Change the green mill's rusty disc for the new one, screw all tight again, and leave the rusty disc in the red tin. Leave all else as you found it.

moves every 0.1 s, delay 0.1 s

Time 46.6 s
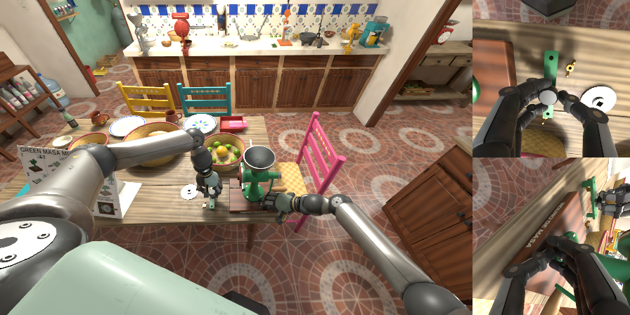C548 R532684350434565538443424531000t500497641i523502646m500509648r477502646e598618253 L471680361505600501400505498028t500519644i523491643m500474648r477489644e408588325

hold
hold
L501499499
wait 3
L500499499
L500500499499500499500e501496502
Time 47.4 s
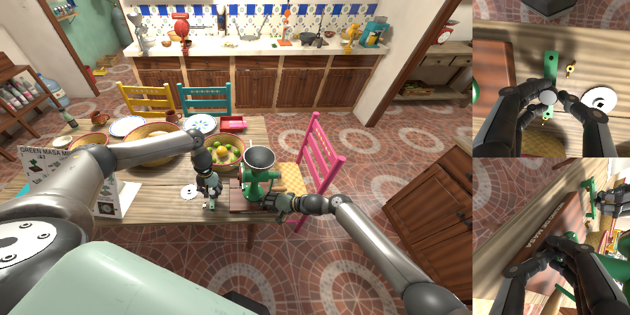C548 R532684350434565537443424531000t500497641i523502646m500509648r477502646e598618253 L471681361505600501400505498028t500519644i523491643m500474648r477489644e408588325

L500501499e501494503
L499501500e500495503
L499501499e501498502
L500500499500500499500t500487496m500519494r500502500
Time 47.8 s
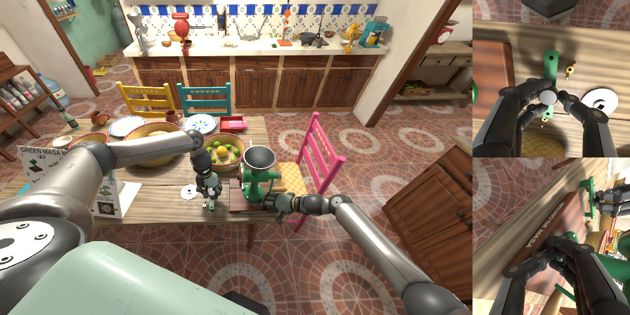C548 R532684350434565538443424531000t500497641i523502646m500509648r477502646e598618253 L471682361506600500400506498028t500519644i523491643m500474648r477489644e407586325

Lt500496499m500507499r500501500
Lt500501500m500499500r500499500
L501499499i500499500
Li500498500
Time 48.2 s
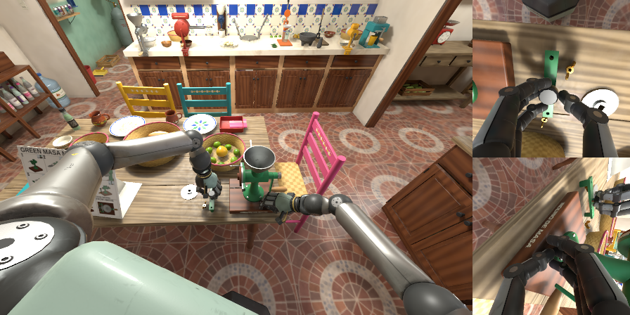C548 R532684350434565538443424531000t500497641i523502646m500509648r477502646e598618253 L471682361507600500400507498031t500521645i523491643m500472648r477489644e407586325

Lt500501499m500500499r500499499
Lt500503500i500496501m500498500r500497500
Lt500507500i500489502m500494499r500488501
Lt500509500i500485503m500493499r500482502
Li500486503m500497499r500484502
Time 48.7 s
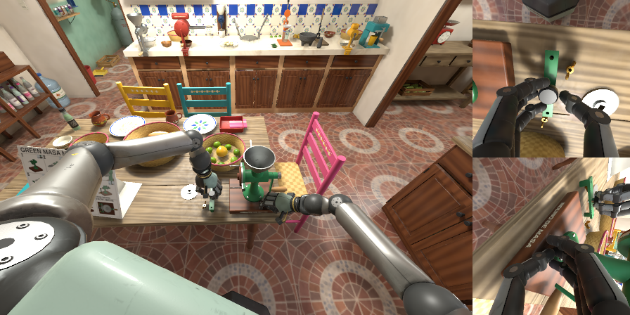C548 R532684350434565538443424531000t500497641i523502646m500509648r477502646e598618253 L471682361507600500400507498036t500523645i523487643m500470648r477485644e407586325

Li500490502m500501499r500492502
Lt500502500i500494501m500503500
Lm500504500
hold
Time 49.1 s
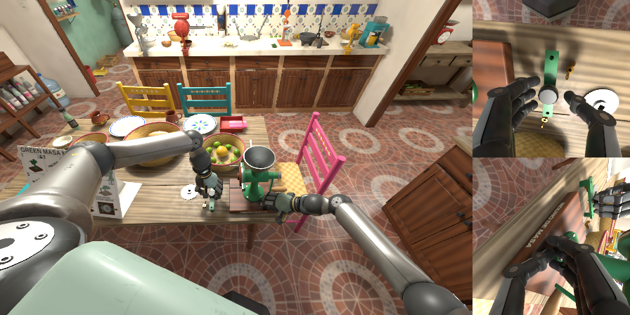C548 R532684350434565538443424531000t500497641i523502646m500509648r477502646e598618253 L471682361507600500400507498045t500530645i523473646m500467647r477471646e407586325

Lm500503500
hold
hold
L500495499t500504500i500496500m500497500r500496500
L500490499t500508500i500492500m500493500r500493500
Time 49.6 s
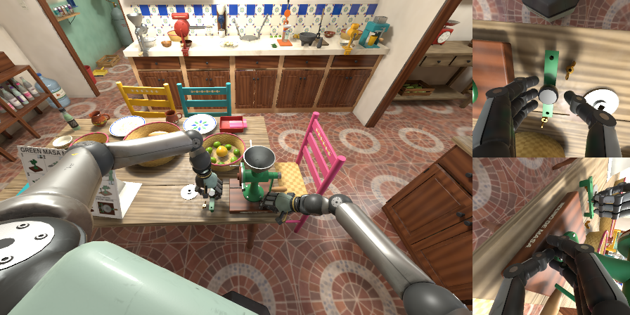C548 R532684350434565538443424531000t500497641i523502646m500509648r477502646e598618253 L471682361507600500400507498042t500530645i523472646m500471647r477471647e407586325

L501483500500500498500t500511500i500489500m500490500r500490500
L503478500500500495500t500512500i500488500m500488500r500489500
L504477501500500488500t500513500i500488500m500488500r500488500
L505479501500500482500t500513500i500488500m500488500r500488500
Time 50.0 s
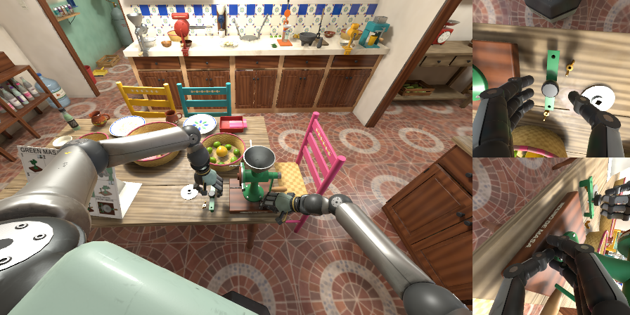C548 R532684350434565537443424531000t500497641i523502646m500509648r477502646e598618253 L471676361510599500401510498059t500539645i523462646m500462647r477462647e404584325

L506484501500500476500t500513500i500488500m500488500r500488500
L508487502500500471500t500512500i500489500m500489500r500489500
L508489503501500469500t500508500
L509489503501499468500
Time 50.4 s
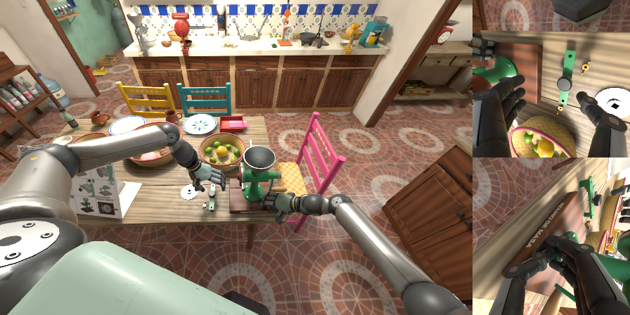C548 R532684350434565538443424531000t500497641i523502646m500509648r477502646e598618253 L475668361542591500409542498087t500553645i523448647m500448647r477448647e390581316

L510489503501499468500
L510490503501500469500
L510491503502500469500
L511491502502500468500
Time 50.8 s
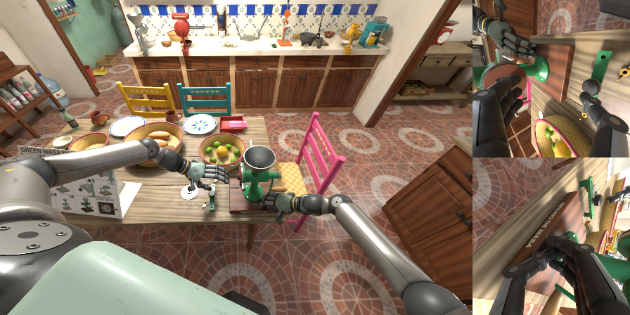C548 R532684350434565538443424531000t500497641i523502646m500509648r477502646e598618253 L479663363578563501437578498095t500557645i523444647m500444647r477444647e383582307

L511491502501500469500
L511491502501499470500
L514493502501499473500
L518495501500500477500
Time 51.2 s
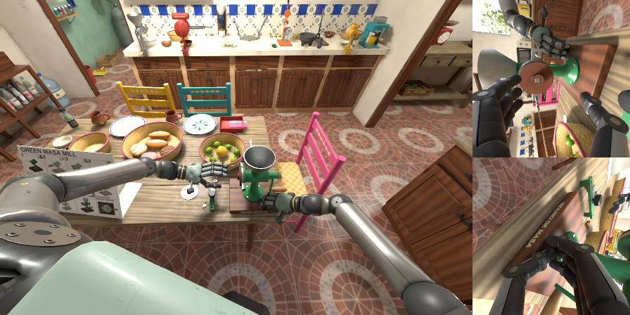C548 R532684350434565537443424531000t500497641i523502646m500509648r477502646e598618253 L484657365597522502478597500095t500557645i523444647m500444647r477444647e385593303

L524496501500500485500
L529498500500499491500
L528498500
L526500499500500499500
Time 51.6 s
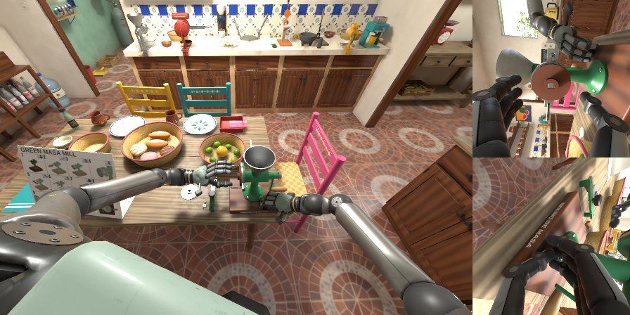C548 R532684350434565537443424531000t500497641i523502646m500509648r477502646e598618253 L493655365600498502502600500095t500557645i523444647m500444647r477444647e394604303

L520499500
L513500499
L506500499
hold
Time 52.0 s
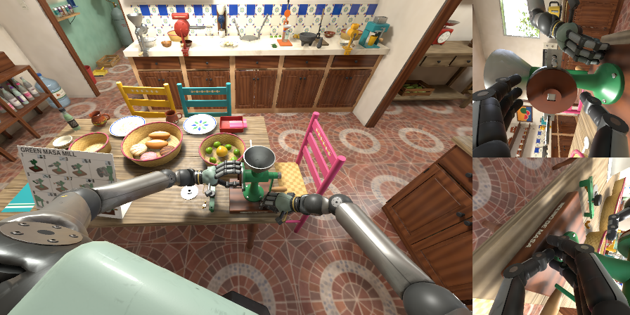C548 R532684350434565537443424531000t500497641i523502646m500509648r477502646e598618253 L501655365600497502503600500095t500557645i523444647m500444647r477444647e398607304

L501499500
hold
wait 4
L501499498501500499500t500495500i500502500m500501500r500501500
Lt500492500i500505500m500504500r500504500
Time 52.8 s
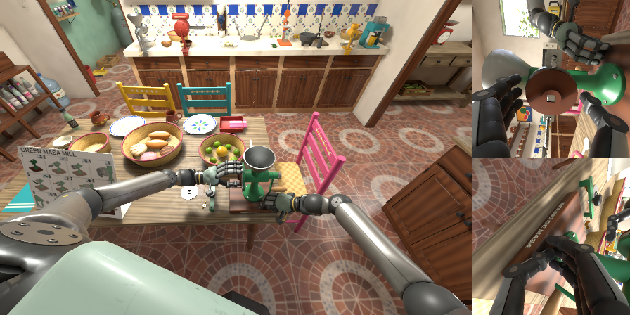C548 R532684350434565538443424531000t500497641i523502646m500509648r477502646e598618253 L502655365600497502503600500095t500557645i523444647m500444647r477444647e399607304

Lt500493500
Lt500497500i500505500m500504500r500504500
Lt500504500i500505500m500504500r500504500
Li500505500m500504500r500504500
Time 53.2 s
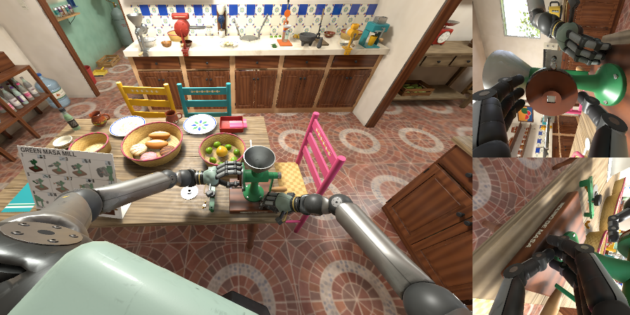C548 R532684350434565537443424531000t500497641i523502646m500509648r477502646e598618253 L502655365600496502504600501086t500552645i523449647m500448647r477448647e399607304

Li500505500m500504500r500505500
Li500505500m500504500r500505500
Li500505500m500504500r500505500
Li500505500m500499500r500505500
Li500505500r500505500
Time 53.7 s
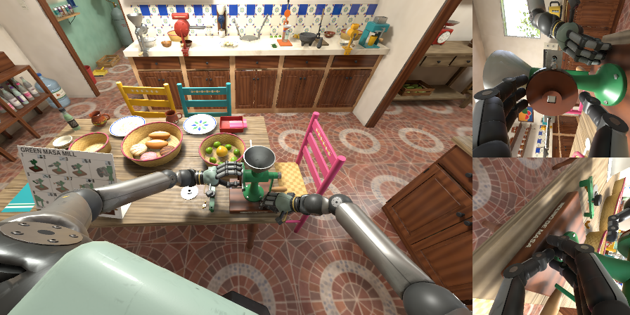C548 R532684350434565538443424531000t500497641i523502646m500509648r477502646e598618253 L502655365600496502504600501087t500556645i523456647m500451647r477454647e399607304

Li500505500r500505500
Li500499500r500505500
Lt500492500i500501500m500501500r500501500
Lt500489500i500503500m500503500r500502500
Li500504500r500503500
Lt500493500i500505500m500504500
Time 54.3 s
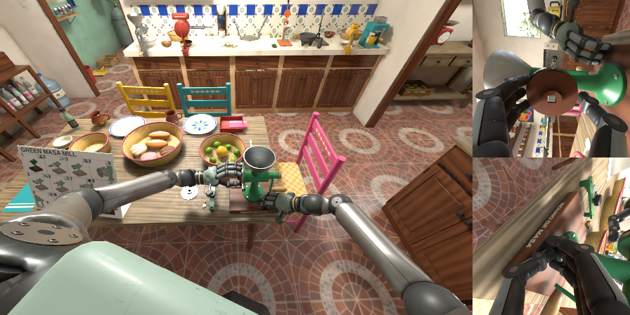C548 R532684350434565538443424531000t500497641i523502646m500509648r477502646e598618253 L502655365600496502504600501083t500552645i523458647m500451647r477458647e399607304

Lr500505500
L501499499
R502504497 L497499499t500494500
R502500497 L490499499
R503492495 L481499499
R504484492500500503500m500497499 L472499498t500492500m500504500
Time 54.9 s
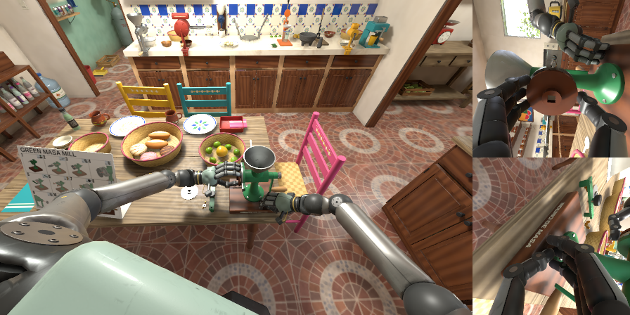C548 R532684349434565537443424531000t500495642i523502646m500509648r477502646e598618253 L500655365600496502504600501080t500550645i523459647m500452647r477459647e397607303

R506476486t500501499i500499499m500496498r500499499 L465498499
R509473477t500509495i500495498m500492496r500495498 L462497500500499500500t500489500i500504499r500504499
R515474469501500501500t500516491i500491496m500488494r500491496 L462497504500499501500
R519478463t500512493i500494497m500490495r500494497 L466498508500499504500t500487500i500505499m500504500r500505499
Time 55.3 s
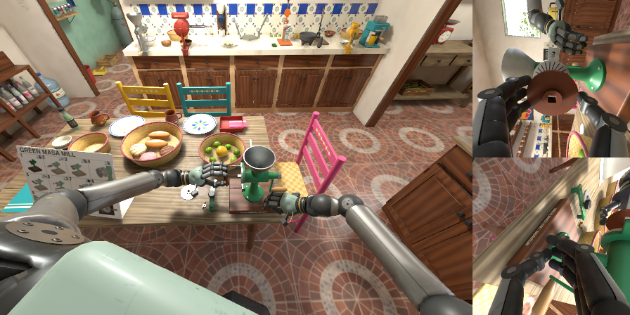C548 R535675343433564537444423532000t500494642i523501645m500507647r477501645e604617245 L485655365600497503503600501080t500551645i523460647m500453647r477459647e391603300

R525486461t500504498i500499500m500494498r500499500 L474498511499496509500
R528494460t500496502i500506503m500497499r500506503 L481500510497493514500t500485500i500505500m500505500r500506500e481476499
R531503459t500493503i500507504m500498500r500507504 L490501505496491520500e477468497
R533508460 L497501501496489525500t500483500i500506500m500506500r500507500
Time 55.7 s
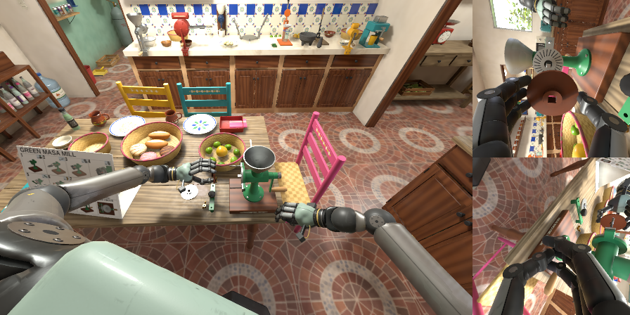C548 R544669327433564538445423531000t500496641i523497644m500508648r477497643e615615229 L473656369599510508491600498079t500551645i523460646m500453647r477460646e385595299

R531509463i500503501r500503501 L501501498496488528500
R527508468t500505497i500498498m500495497r500498498 L501502497495488529500t500482499i500508499m500507500r500508499
R520506476t500514493i500493496m500490495r500493496 L501502498495487528500
R513504485t500517491i500492496m500489495r500492496 L502502498495487528500t500480499i500509499m500508500r500509499
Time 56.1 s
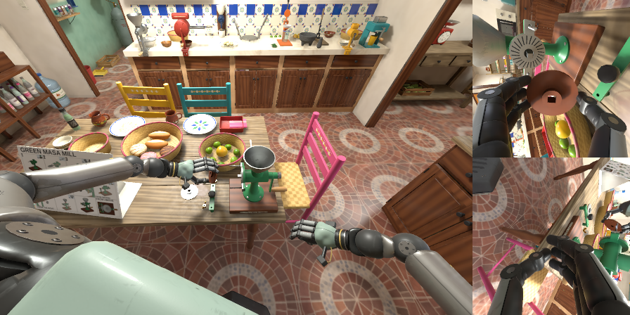C548 R557672312432563537445423531000t500492642i523501646m500507647r477501646e622610214 L473658371585547522454588487079t500550645i523460647m500453647r477460647e376581298

R506502493t500509496i500497499m500492497r500497499 L502502499495488528500
Rt500501500i500503502m500495499r500503502 L502503499495488528500t500479498i500510499m500509500r500510499
R500500499t500494502i500507503m500498499r500507503 L503503499495488529500t500478498m500510500r500511499
Rm500498499 L503503499495488529500
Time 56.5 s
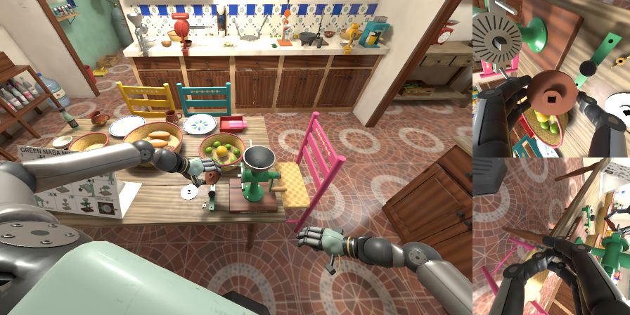C548 R560673308432563537445422531000t500496641i523496643m500508648r477496643e624608211 L473661370554579530427561469079t500550645i523460646m500453647r477460647e378580303

L503502499495488528500t500476498i500511499m500511500r500512499
Ri500502501r500502501 L504503499495488527500e561514545
Rt500506497i500497499m500495498r500497499 L504502500497490523500e557501541
Rt500513493i500493497m500491496r500493497 L504501500497493518500e549483538
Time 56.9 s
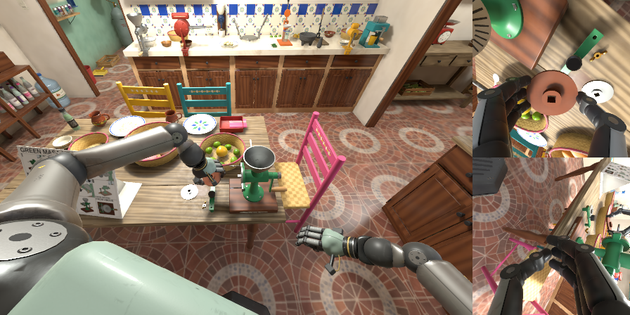C548 R560674308432563537445423531000t500491642i523502646m500507647r477502645e624608211 L473663370513595529416526452078t500549645i523460646m500453647r477460647e397587318

Rt500516491i500491496m500489495r500492496 L502501499497494515500e542468535
Rt500510495i500496498m500492496r500496498 L500500499498494513500e539465530
Rt500502499i500502501m500495498r500502501 L499499500499495510500e534470522
Rt500494502i500507503m500498499r500507503 L498499500499497506500
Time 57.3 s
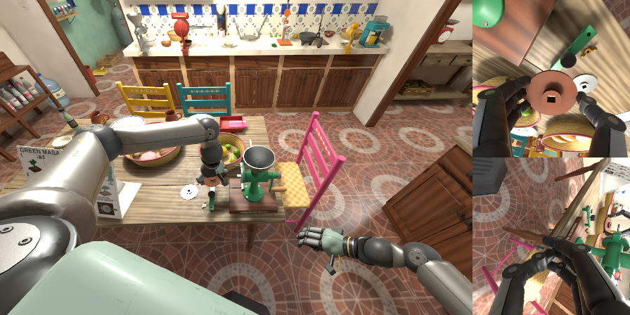C548 R560673308432563537445422531000t500497639i523495643m500508647r477495642e623608210 L473664370488596526418505443078t500549645i523460647m500453647r477459647e415576332

Rt500494503i500507503m500498500r500507503 Le510492505
Rt500495502
Rt500499501i500502501m500497500r500501501
Rt500508496i500496498m500493497r500496498
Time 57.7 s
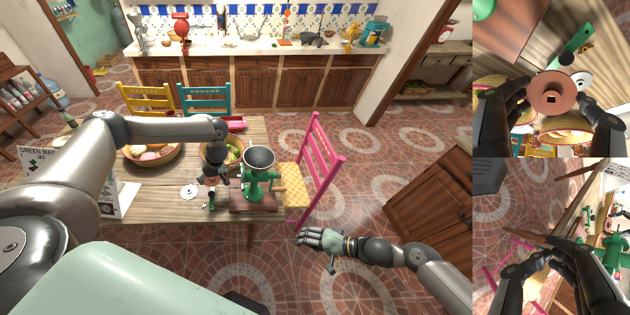C548 R560673308432563537445422531000t500492642i523501645m500508648r477501645e623608210 L473664370482595525419500441078t500549645i523460647m500453647r477459647e420571335

Rt500515492i500492496m500490495r500492496 L494498500
L486498503e491490499
Rt500506497i500498499m500494497r500499499 L471498507e481480497
Rt500498501i500505503m500496499r500505503 L457497511e473473494
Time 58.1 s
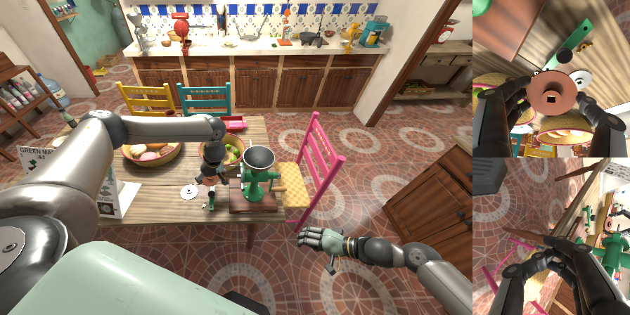C548 R560674308432563537445422531000t500497640i523496643m500508647r477496642e623608210 L470664371482595525419500441078t500549645i523460647m500453647r477459647e418570335

Rt500493503i500507504m500498500r500507504 L446497513e466479488
Ri500506503 L439496515
L437497514
Rt500503498i500499499m500496498r500499499 L437497515
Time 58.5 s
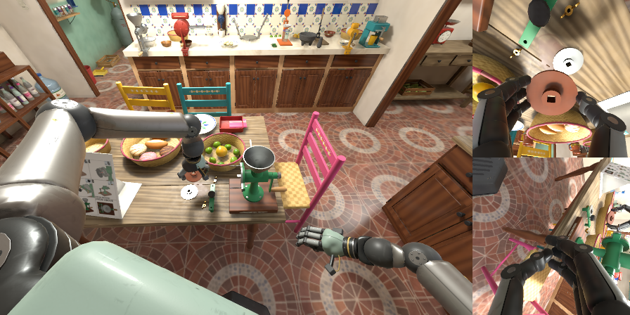C548 R560674308432563537445422531000t500493642i523501646m500508648r477501646e623608210 L448664377482595525419500441078t500549645i523460647m500453647r477459647e403561330

Rt500512494i500494497m500491496r500494497 L438496515500499500500
Rt500517491i500491496m500489495r500492496 L439496516
Rt500511495i500495498m500492496r500495498 L443496515
Rt500502499i500502501m500495498r500501501 L446497513500500500500
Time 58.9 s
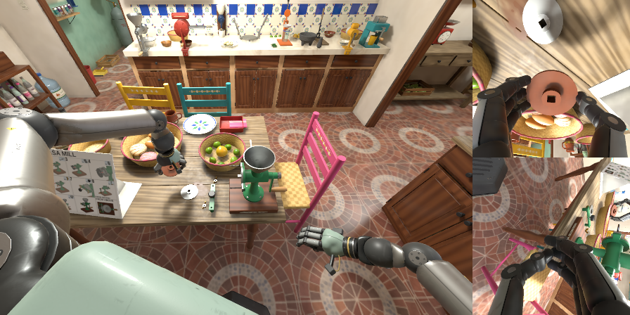C548 R560674308432563537445423531000t500496640i523497644m500507647r477497644e624608210 L422663385482595525419500441078t500549645i523460647m500453647r477459647e389560320

Rt500494502i500507503m500498499r500507503 L459497509
Rt500494503i500507503m500498500 L471497506
Rt500495502 L487497502
Rt500499500i500501500m500497499r500501500
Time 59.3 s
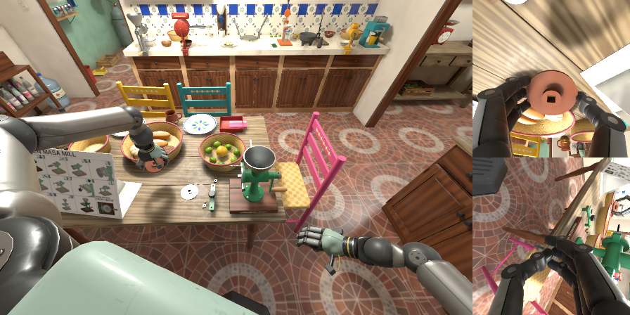C548 R560674308432563537445423531000t500493641i523500645m500508648r477500645e624608210 L403663390482595524419500441078t500549645i523460647m500453647r477459647e384560314

Rt500508496i500496498m500493497r500496498 L501497499
Rt500515492i500492496m500490495r500492496
hold
Rt500506497i500499499m500494497r500499499
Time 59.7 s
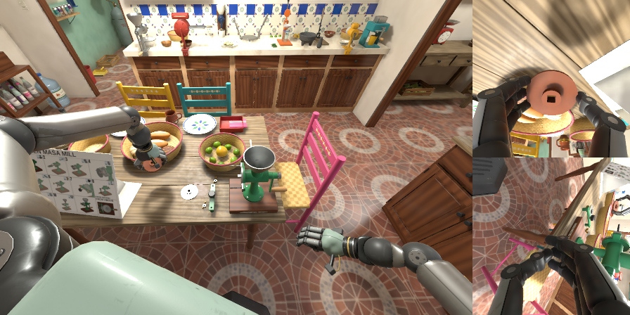C548 R560674308432563537445423531000t500495640i523498644m500506647r477498644e624608210 L402663390482595525419500441078t500549645i523460647m500453647r477459647e383560314

Rt500498501i500505503m500496499r500505503
Rt500493503i500507504m500498500r500507504 L501497498
Ri500506503r500506503
hold
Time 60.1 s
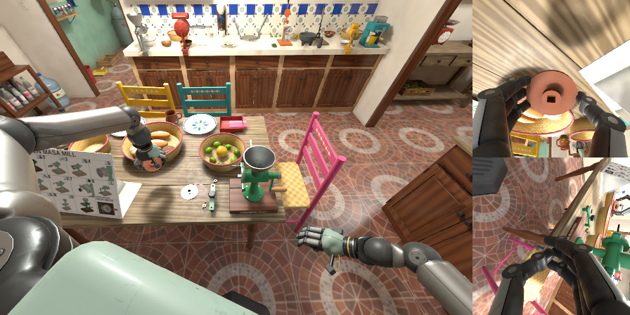C548 R560674308432563537445423531000t500495641i523499645m500508648r477499645e624608210 L402663390482595525419500441078t500549645i523460647m500453647r477459647e383560314

Rt500503498i500499499m500496498r500499499
Rt500512494i500494497m500492496r500494497
Rt500516491i500491496m500489495r500491496 B501501498
Rt500510495i500495498m500492497r500495498 B504507491
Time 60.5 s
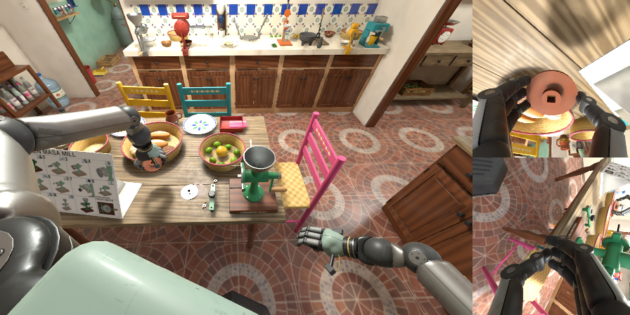C548 R560674308432563537445423531000t500495640i523499644m500506647r477499644e624608210 L402663390482595525419500441078t500549645i523460647m500453647r477459647e383560314

Rt500502499i500501501m500495498r500501501 L501498499 B510516480
Rt500494502i500507503m500499499r500507503 B517526467
Rt500494503m500499500 B523534456
Rt500495502 B528541447
